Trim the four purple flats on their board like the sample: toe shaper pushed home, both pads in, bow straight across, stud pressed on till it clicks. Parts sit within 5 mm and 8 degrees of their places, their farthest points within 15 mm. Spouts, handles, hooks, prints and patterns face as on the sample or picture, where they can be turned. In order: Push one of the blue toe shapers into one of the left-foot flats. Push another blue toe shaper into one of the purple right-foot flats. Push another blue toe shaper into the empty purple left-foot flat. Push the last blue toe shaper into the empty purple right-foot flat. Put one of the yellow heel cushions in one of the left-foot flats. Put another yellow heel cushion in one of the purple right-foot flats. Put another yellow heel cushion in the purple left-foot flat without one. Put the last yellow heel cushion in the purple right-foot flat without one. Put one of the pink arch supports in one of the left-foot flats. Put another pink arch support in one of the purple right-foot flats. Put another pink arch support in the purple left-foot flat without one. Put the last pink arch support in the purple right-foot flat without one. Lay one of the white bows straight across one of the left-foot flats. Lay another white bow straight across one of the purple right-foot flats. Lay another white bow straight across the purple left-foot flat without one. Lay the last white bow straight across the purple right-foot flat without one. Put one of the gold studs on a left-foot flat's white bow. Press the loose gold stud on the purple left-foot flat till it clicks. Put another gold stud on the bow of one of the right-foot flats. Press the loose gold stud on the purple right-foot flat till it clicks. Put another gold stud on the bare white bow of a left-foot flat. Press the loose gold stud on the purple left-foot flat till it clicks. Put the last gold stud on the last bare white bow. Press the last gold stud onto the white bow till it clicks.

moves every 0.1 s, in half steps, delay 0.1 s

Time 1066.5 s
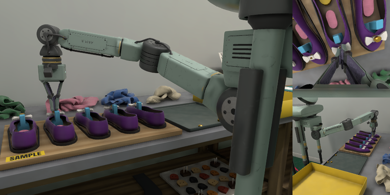C511 R418552458499600500402499481000e507507456

R500534502
R500536502
hold
hold
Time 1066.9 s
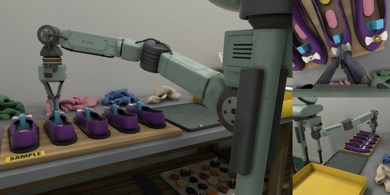C511 R418552458499600500402499481000e507508456

R500518500
R500500500500500498521
R504476500
R514456501
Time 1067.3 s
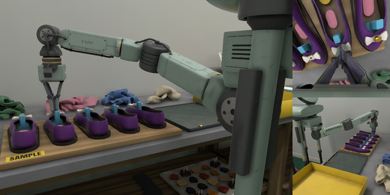C511 R418551458500600500402500481008e507507455

R538460502
R565482504
R591498507
R607500508
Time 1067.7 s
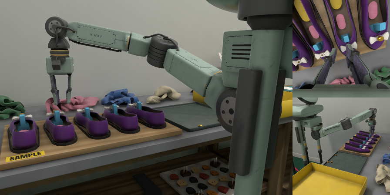C511 R430546459499600501402499481027e519503462

R617502507
R619502507498502498500
R617502507e613490529
R617504507e615490521
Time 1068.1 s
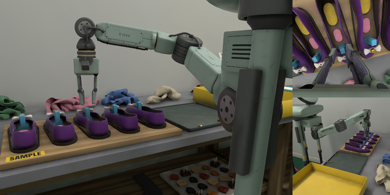C511 R454546460499600500402499482027e543500471

R617504507
R617502507
R617502507
R615504507500502498500
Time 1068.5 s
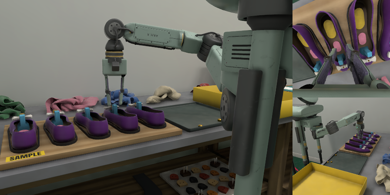C511 R478547461499600500402499482027e567500473

R617504507
R617504507
R617504507
R617504507
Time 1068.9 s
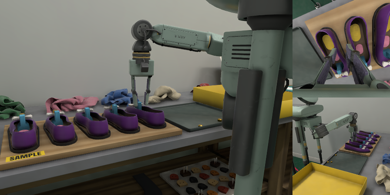C511 R502547463499600501401499483027e591504470

R617504507
R617508507e610524449
R615514507e612504429
R617518507500502498500e609508419
